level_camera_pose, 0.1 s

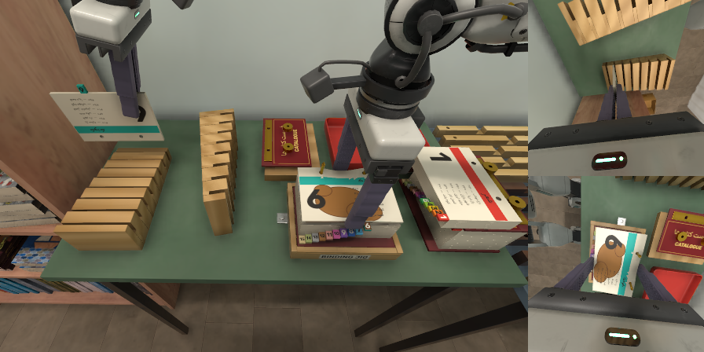R 136 327 243, 0 100 0, 2 0 100, 102. L -226 251 366, -26 97 0, 1 1 -100, 5. Base. Head 0 50. Camera 421, 0 77 64, 100 0 0
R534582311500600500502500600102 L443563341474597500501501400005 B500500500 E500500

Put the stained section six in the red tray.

R534579311500600500502500600102
